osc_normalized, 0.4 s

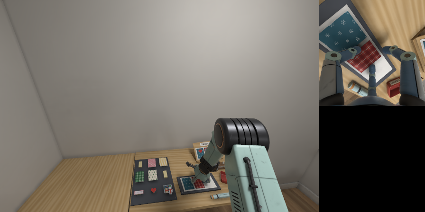R 461 -264 29, 33 -11 -94, 15 -98 17, 58, tips 0 -38 146, 32 18 146, -31 19 146. Base. Camera 58 175 739, 87 -35 -34, -37 -93 0

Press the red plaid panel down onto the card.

[-0.008, -0.013, 0.034, -0.013, 0.005, 0.000, 0.06, 0.000, -0.006, 0.006, 0.000, 0.000, 0.000, -0.017, 0.006, -0.002, 0.000, 0.000, 0.000]
